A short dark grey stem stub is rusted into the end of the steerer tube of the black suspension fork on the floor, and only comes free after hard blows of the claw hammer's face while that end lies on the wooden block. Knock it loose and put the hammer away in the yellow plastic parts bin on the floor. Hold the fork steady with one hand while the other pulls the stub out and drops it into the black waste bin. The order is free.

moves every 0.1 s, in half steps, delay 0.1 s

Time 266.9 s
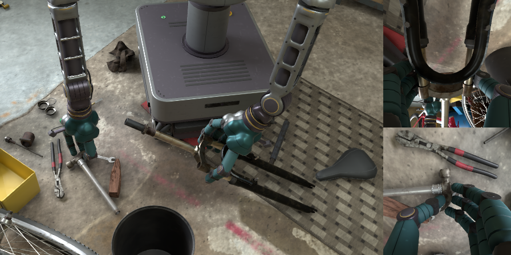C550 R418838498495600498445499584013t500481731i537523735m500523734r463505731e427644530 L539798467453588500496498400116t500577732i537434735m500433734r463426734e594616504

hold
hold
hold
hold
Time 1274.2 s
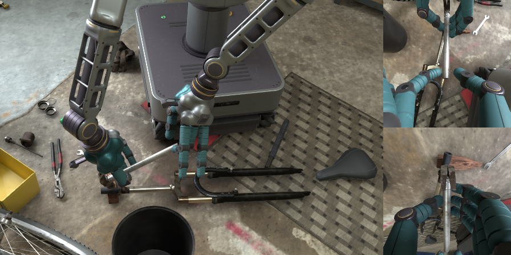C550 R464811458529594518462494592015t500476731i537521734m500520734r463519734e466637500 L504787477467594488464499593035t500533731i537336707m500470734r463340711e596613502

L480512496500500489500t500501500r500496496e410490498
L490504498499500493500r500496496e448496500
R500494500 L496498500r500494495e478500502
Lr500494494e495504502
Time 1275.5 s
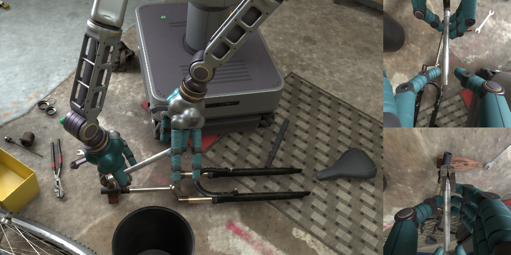C550 R465813458529594518462494592015t500476731i537520734m500520734r463520734e466640502 L501790476473596489464500593038t500535732i537337707m500469735r463337707e579610501

hold
L505508498502500494500t500499500m500501500e448492500
L509518493505500487500e424494506
L507522492504500484500e428506512
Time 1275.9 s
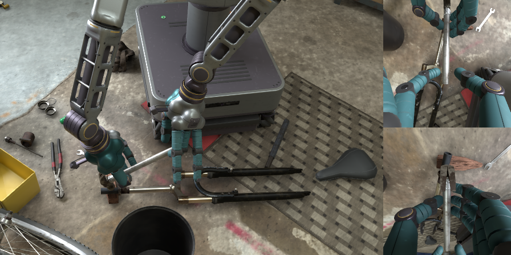C550 R465812458529594518462494592015t500476731i537520734m500520734r463520734e466639502 L502792476475596490464500593037t500534732i537337707m500469735r463336706e576610501

L507518499504502484500e453518515
L507516503503502486500e472524516
L503512503502500490500
L502504501
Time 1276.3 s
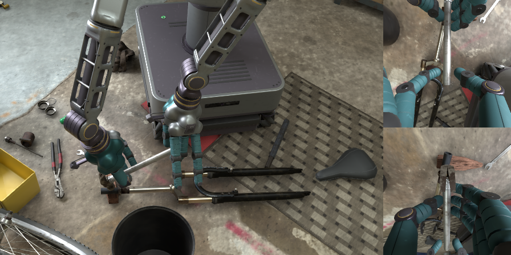C550 R465813458529594518462494592015t500476731i537520734m500520734r463520734e466639502 L503797476484599495464499593036t500534732i537337708m500469734r463336706e567612503

hold
hold
hold
hold
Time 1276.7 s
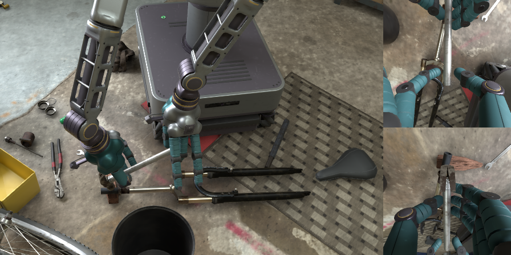C550 R465812458529594518462494592015t500476731i537520734m500520734r463520734e466639502 L504797475485599494464500593036t500534732i537337708m500469734r463336706e565613504

Lt500495500m500505500
hold
Lt500495500m500505500
Lt500495500m500505500
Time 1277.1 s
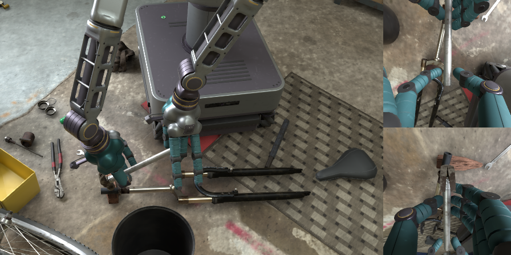C550 R465813458529594518462494592015t500476731i537520734m500520734r463520734e466639502 L504797475485599494464500593028t500530732i537337708m500473734r463336706e565613504

Lt500495500m500505500
Lt500495500m500505500
Ri500490496r500493498 Lt500495500m500505500
Lt500497499m500505498r500501501
Lt500491496i500504503m500516493r500507506
Lt500484493i500509507m500526488r500510508
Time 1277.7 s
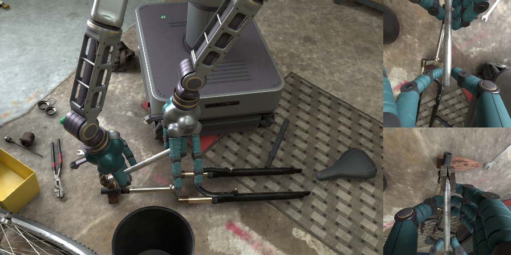C550 R465813458529594518462494592015t500476731i537520734m500520734r463520734e466639502 L504797476485599494464500593019t500525732i537337708m500478735r463336706e565613504

Lt500482492i500512510m500528487r500510508
Lt500482493i500509507r500510508
Li500506504m500527488r500510507
Li500505503r500511507
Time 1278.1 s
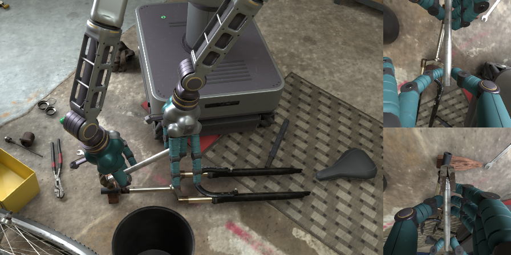C550 R465812458529594518463494593015t500476731i537520734m500520734r463520734e466639502 L503797476485599494464500593015t500524731i537351720m500480734r463347715e565613504

Li500503502r500511507
Lr500511507
Lr500511506
Lr500511506
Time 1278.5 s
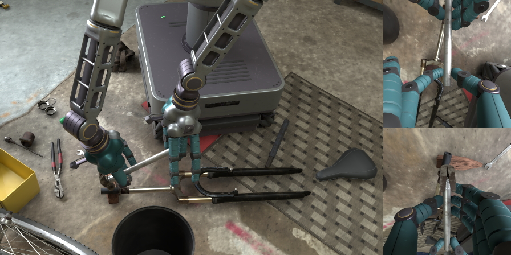C550 R465812458529594518463494593015t500476731i537520734m500520734r463520734e466639502 L503797475485599494464500593015t500524731i537362727m500480734r463360724e565613504

L502494501i500497498r500511505
Lr500509504
hold
hold
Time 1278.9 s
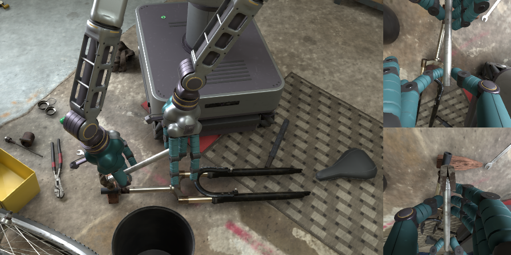C550 R465812458529594518463494593015t500476731i537520734m500520734r463520734e466639502 L504797475485599494464500593015t500524731i537361726m500480734r463373731e565613504

Rt500508497i500495498m500494498r500496499
Rt500499500i500499500m500499500r500499500
Ri500501500m500501500r500501500
Rt500499500i500502500m500502500r500502500
Rt500499500i500503500m500503500r500503500
Rt500498500i500503500m500503500r500503500
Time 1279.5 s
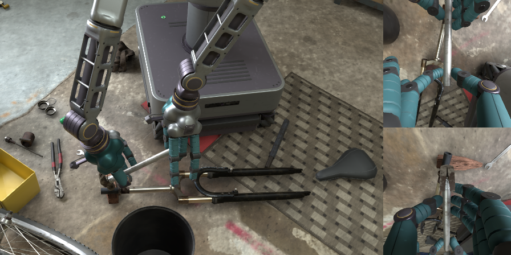C550 R465812458529594518462494592020t500474732i537522734m500522734r463521735e466639502 L504797475485599494464500593015t500523731i537361726m500480734r463376732e565613504

Rt500495500i500505500m500506500r500506500
Rt500495500
Rt500497500r500504500
Rr500502500
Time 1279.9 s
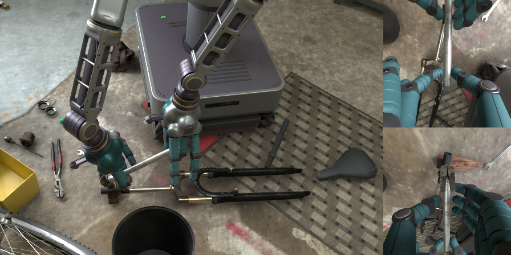C550 R465812458529594518462494592029t500470732i537527734m500527734r463527735e466639502 L504797475485599494464500593015t500523731i537361726m500480734r463376732e565613504

R503492503498500499500i500501500
R508490506494500498500
R512486507492502499500
R514484508493502497500
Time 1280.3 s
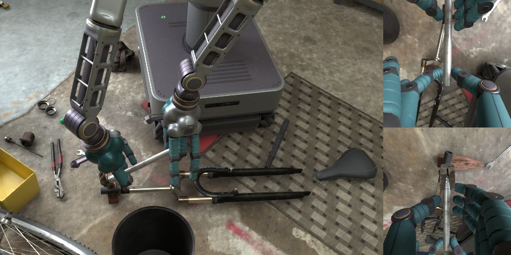C550 R466812458530594515462497593031t500469732i537528734m500528734r463528735e466636499 L504797475485599494464500593015t500523731i537361726m500480734r463376732e565613504

R512486507
R507490505498500499500
R503494503
hold
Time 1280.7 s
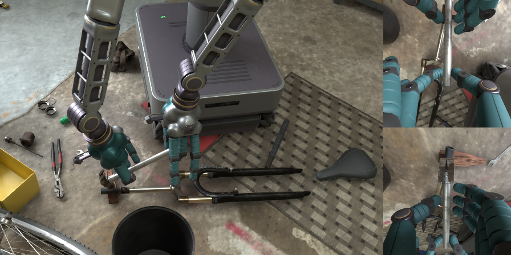C550 R467811459531594512463501593031t500469732i537528734m500528734r463528735e466629494 L504797475485599494464500593015t500523731i537361726m500480734r463376732e565613504

Rt500505500i500496500m500495500r500495500
hold
Ri500496500m500495500r500495500
Rt500505500i500496500m500495500r500495500
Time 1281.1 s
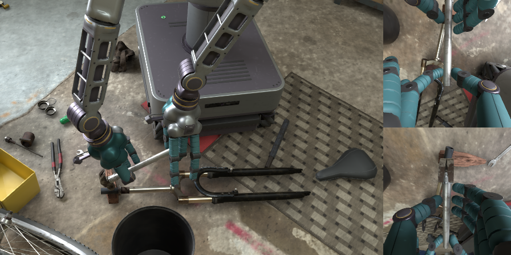C550 R467811459531594512463500593023t500473732i537525734m500524735r463524735e466629494 L504797475485599494464500593015t500523731i537361726m500480734r463376732e565613504

Rt500499500i500496500m500495500r500495500
Rt500499500i500496500m500495500r500495500
Ri500501500m500501500r500494500
Rt500501500i500501500m500499500r500499500
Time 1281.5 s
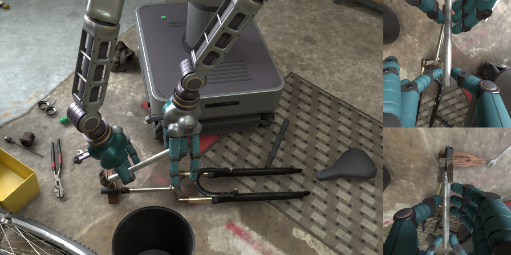C550 R467811460531594512463500593020t500472732i537521734m500520735r463519735e466629494 L504797475485599494464500593015t500523731i537361726m500480734r463376732e565613504

Rt500509497i500497499m500496498r500497498
Rt500516494i500492498m500492497r500494497
Rt500520492i500490497m500489496r500490496
hold
Rr500490496
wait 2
Le497502503
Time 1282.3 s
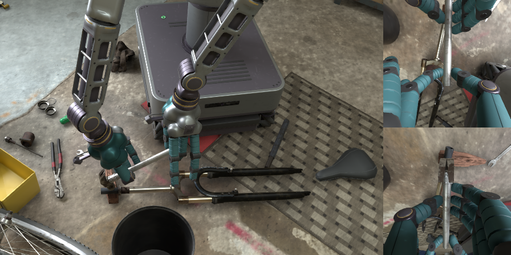C550 R467811460531594512463500593016t500475731i537521734m500520734r463518734e466629494 L504797475485599494464500593015t500523731i537361726m500480734r463376732e565613504

Le480494502
Le467488502
Le462488502
Le465490505
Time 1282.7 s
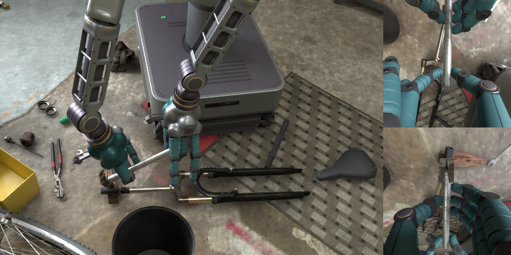C550 R467811460531594512463500593016t500475731i537521734m500519734r463518734e466629494 L504797475485599494464500593015t500523731i537361726m500480734r463376732e561611504

Le469494507
Le474496506
Le476498505
Le478498506
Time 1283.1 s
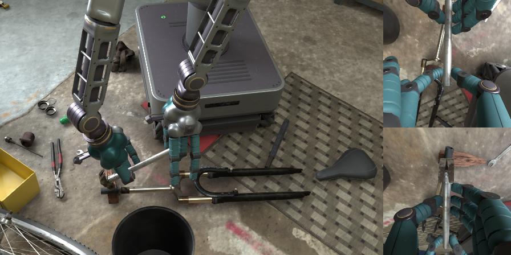C550 R467811460531594512463500593016t500475731i537521734m500519734r463518734e466630494 L504797475485599494464500593015t500523731i537361726m500480734r463376732e554608504

R500492500 Le482498506
R498488499498500504500 L501494503498500504500
R498478499496500509500 L503496503496500509500
R497462497494500519500 L506498502494500519500
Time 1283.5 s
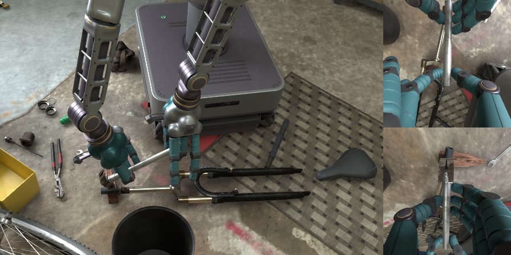C550 R467810459530595511463500593016t500475731i537521734m500520734r463518734e466629493 L504797475484598493463500593015t500523731i537361726m500480734r463376732e550607505

R495446496491498527500 L507498503491500527500
R500434496491498533500 L511498505489500532500e569522489
R500430500493500534500 L510500506488500534500e591536494
R504426500493500534500 L511502505490500535500e610550500
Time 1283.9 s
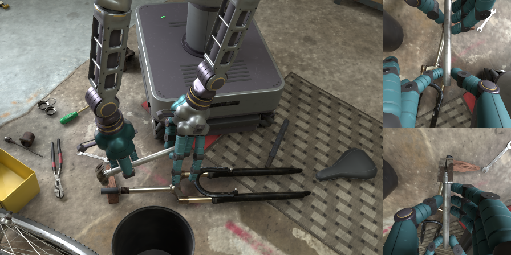C550 R466802459511599504463500593016t500475731i537521734m500520734r463518734e472610482 L504797475466593487464499593015t500523731i537361726m500480734r463376732e556607503

R504432502493500532500 L506500507491500533500e609556508
R506442502496500526500 L506500507492500529500e596554513
R503458503499500519500 L506500507495498524500e571546516
R501474503500500511500 Le540532512
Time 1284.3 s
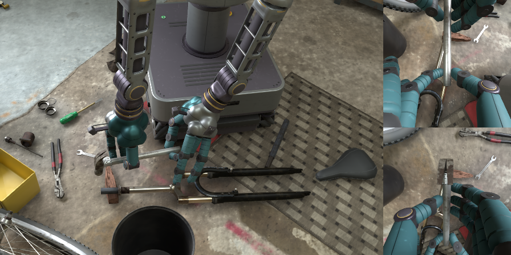C550 R466791459489599498464498593016t500475731i537520734m500520734r463519735e484595475 L504797475447583482465498594015t500523731i537361726m500480734r463376732e574616504

hold
L500498504500500500500
hold
L503498503
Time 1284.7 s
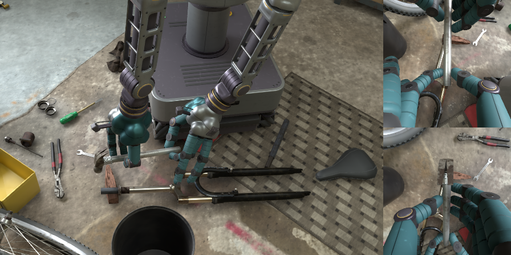C550 R466789459486599498464497593016t500475731i537520734m500520734r463519735e491593475 L505798476444581481464497593015t500523731i537361726m500480734r463376732e579619505

hold
R496496498t500516494m500491497r500490496
Rt500507498i500496499m500496499r500496499
Rt500499500i500501500m500501500r500501500
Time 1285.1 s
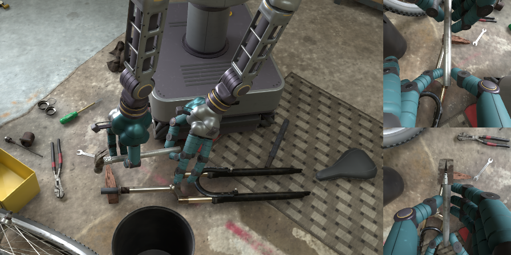C550 R466790459486599498464497593017t500475731i537520734m500520734r463519735e492594475 L505797475444581481464497593015t500523731i537361726m500480734r463376732e579619505

R498490499
Rt500499500i500502500m500502500r500502500
Rt500496500i500505500m500506500r500506500
Rt500492500i500509500m500510500r500511500 Lm500526489
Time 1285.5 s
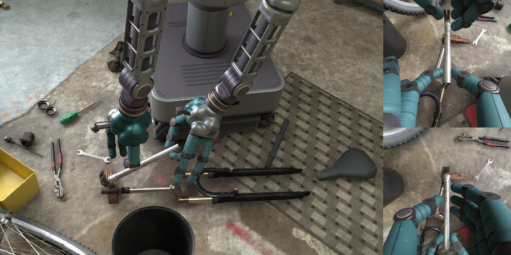C550 R466789459486599498464497593019t500474731i537522734m500521735r463520735e491593475 L505798476445581481464497593014t500523731i537361726m500480733r463376732e579619505

Rt500494500i500508500 Lt500489496i500498499m500518493r500502501
Rt500496500 Lt500494498m500511497r500503502
Lr500502501
Lr500500501
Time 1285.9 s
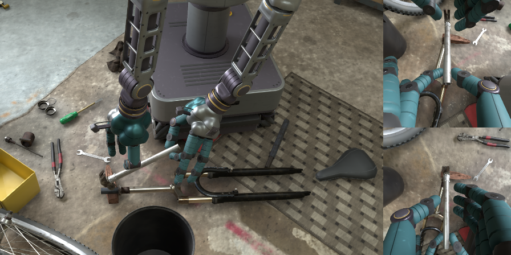C550 R466789459487599498464497593035t500467732i537530734m500530735r463530735e492593475 L505798476445581481464497593015t500523731i537360726m500480734r463377733e579619505

Li500499499m500512496r500499499
hold
hold
Li500503502r500499500
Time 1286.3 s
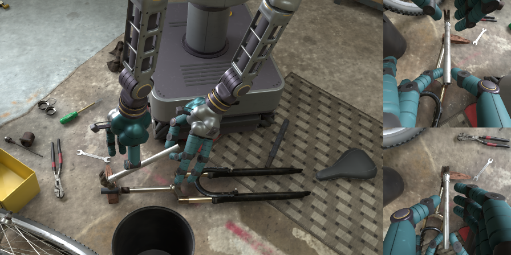C550 R466789459487599498464497593035t500467732i537530734m500530735r463531735e492593475 L505798476445581481464497593015t500523731i537359725m500480734r463377732e579619505

hold
R501498503
R501500503
Li500499499
hold
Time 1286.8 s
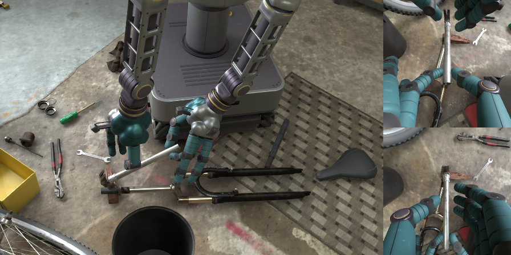C550 R466790459487599498464497593035t500467732i537530734m500530735r463531735e492594475 L505798476445581481464497593015t500523731i537362727m500480734r463376732e579619505

hold
R493510497499500493500 Li500503501
R484526496500500485500
R478540495504500476500 Li500505503
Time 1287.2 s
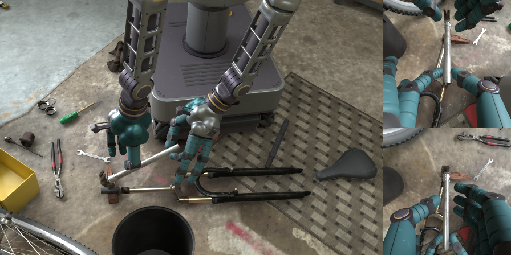C550 R466791459488599498464497593035t500467732i537530734m500530735r463531735e489595475 L505798476444581481464497593015t500523731i537362726m500480734r463376732e579619505

R488546497508500469500 L499496502i500506503
R492548499509500467500
R496550500509500467500
R497548501508500469500 Li500503501
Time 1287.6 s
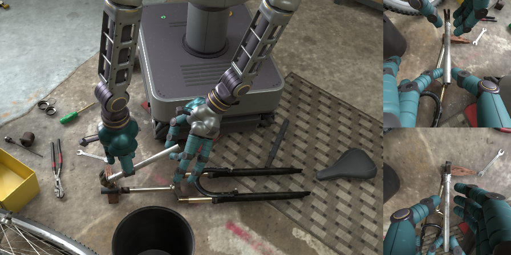C550 R464800458507600504463498593035t500467732i537531734m500530735r463531735e477607480 L505798476445581481464497593015t500523731i537369730m500480734r463376732e579619505

R501542503507502473500
R503534503505502478500 Li500503501
R501526503501502483500 Li500504501
R504516502498502488500
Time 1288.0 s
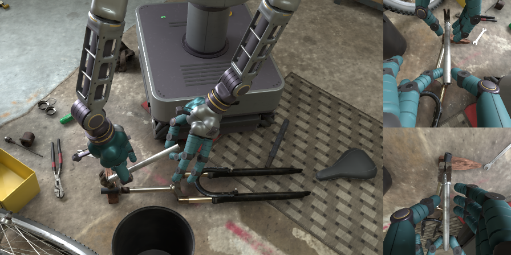C550 R465809459526596513463498593035t500467732i537531734m500530735r463531735e468626491 L505798476445581481464497593015t500523731i537373731m500480734r463376732e579619505

R501506503498500495500
R502500501
hold
hold
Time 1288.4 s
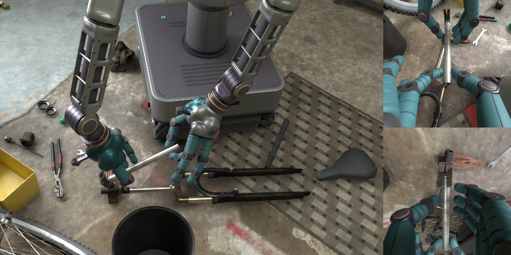C550 R466812459531594513463499593035t500467732i537531734m500530735r463531735e465633497 L505798476445581481464497593015t500523731i537376732m500480734r463376732e579619505

Rt500502500i500498500m500497500r500496500
Rt500505500i500495500m500495500r500494500
Rm500495500
Rt500504500i500495500m500495500r500494500
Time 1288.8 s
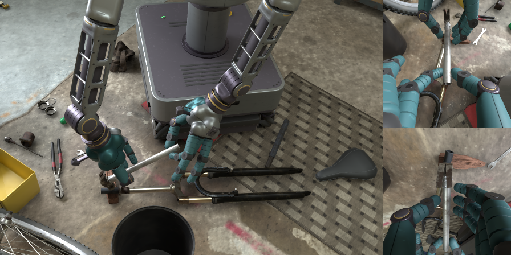C550 R466812459531594513463500593032t500468732i537529734m500528735r463528735e465632496 L505798476445581481464497593015t500523731i537376732m500480734r463376732e579619505

Rt500504500i500495500m500495500r500494500
Rt500504500m500495500r500494500
Rt500504500i500495500m500495500r500494500
Rt500499500i500495500m500495500r500494500
